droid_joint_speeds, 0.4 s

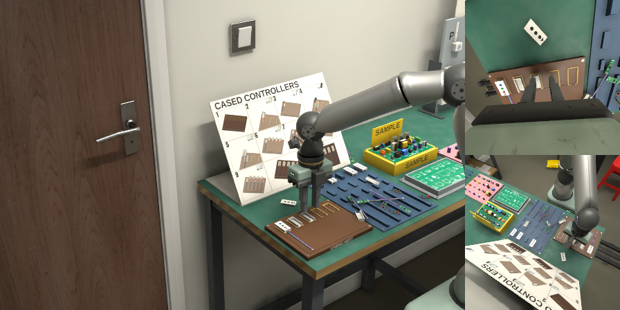R joints -9 16 25 105 -6 62 40, 433 231 40, -4 1 -100, -8 -100 -1, 26. Torso joints 283. Camera -548 1130 857, 74 -50 -45, -56 -83 -2

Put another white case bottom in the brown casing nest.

[0.44, -0.06, -0.33, 0.04, 0.50, 0.25, 0.28, 0.59, 0.000]
